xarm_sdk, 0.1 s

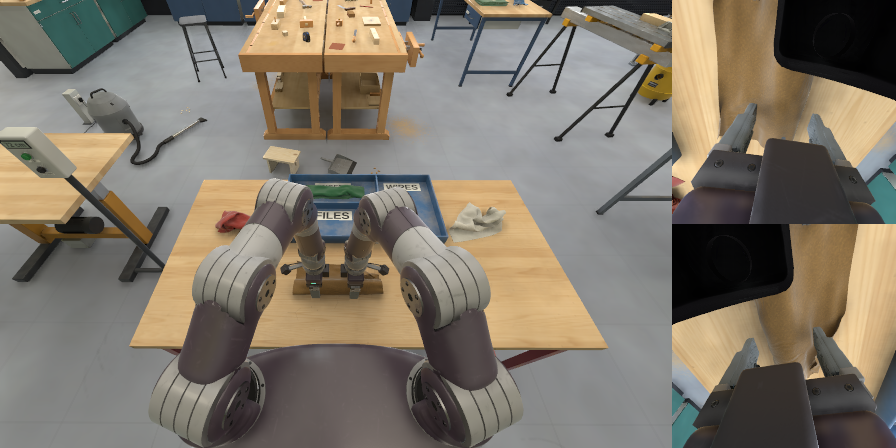R 417 -60 837, 1 0 -100, 100 0 1, 80. L 416 68 838, 0 0 -100, -100 0 0, 74. Base. Head 0 52. Camera 19 0 1687, 61 0 -79, 0 -100 0
right.set_servo_cartesian([416.8, -60.5, 836.6, 179.5, -0.1, 90.0])
right.set_gripper_position(720)
left.set_servo_cartesian([415.7, 67.7, 838.0, 179.8, 0.2, -90.1])
left.set_gripper_position(673)
base.move(0.0, 0.0, 0.0)
head.move(0.0, 52.1)

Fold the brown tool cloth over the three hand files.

right.set_servo_cartesian([416.5, -61.0, 822.9, 179.4, -0.2, 90.0])
left.set_servo_cartesian([415.5, 67.7, 824.1, 179.9, 0.1, -90.1])
